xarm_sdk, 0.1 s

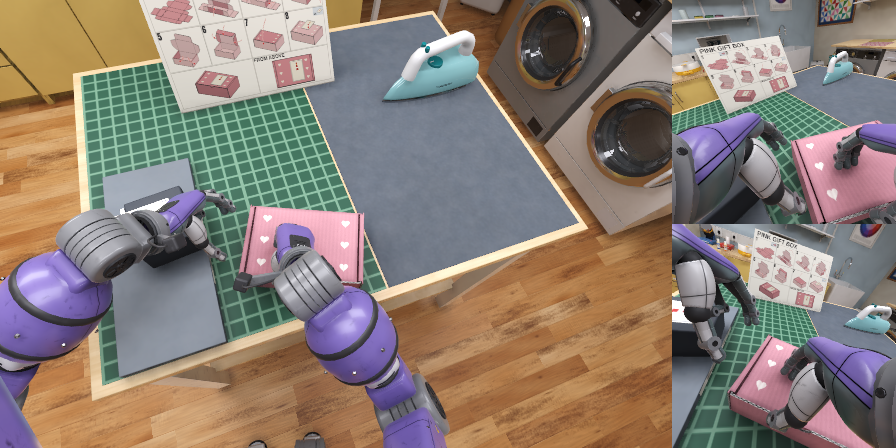R 454 -81 93, 1 27 -96, 98 -18 -4, 56, tips 15 11 124, 21 82 125, 4 82 125, -12 84 121. L 508 12 129, -7 -43 -90, -99 10 3, 79, tips 15 1 125, 24 -94 125, 6 -94 125, -10 -40 66. Base. Camera 222 -121 719, 43 -11 -90, -13 -99 6
right.set_servo_cartesian([453.7, -80.8, 92.6, -177.4, -15.7, 79.1])
right.set_gripper_position(493)
right.move_thumb(14.6, 11.5, 124.3)
right.move_index(21.1, 82.3, 125.2)
right.move_middle(3.8, 82.1, 125.1)
right.move_ring(-11.8, 83.7, 121.3)
left.set_servo_cartesian([507.5, 11.9, 129.2, 178.0, -25.7, -94.9])
left.set_gripper_position(703)
left.move_thumb(15.0, 0.6, 124.6)
left.move_index(24.0, -93.9, 125.3)
left.move_middle(6.3, -93.8, 125.3)
left.move_ring(-9.8, -40.1, 66.1)
base.move(0.0, 0.0, 0.0)

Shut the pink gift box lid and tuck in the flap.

right.set_servo_cartesian([452.5, -79.9, 87.7, -176.6, -15.9, 78.9])
right.set_gripper_position(499)
right.move_thumb(14.8, 11.1, 124.3)
right.move_index(21.1, 82.7, 125.2)
right.move_middle(3.8, 82.3, 125.2)
right.move_ring(-12.8, 78.8, 122.2)
left.set_servo_cartesian([507.8, 11.7, 128.0, 177.9, -25.7, -94.9])
left.set_gripper_position(701)
left.move_index(24.0, -93.7, 125.3)
left.move_middle(6.2, -93.2, 125.3)
left.move_ring(-9.8, -40.1, 66.2)
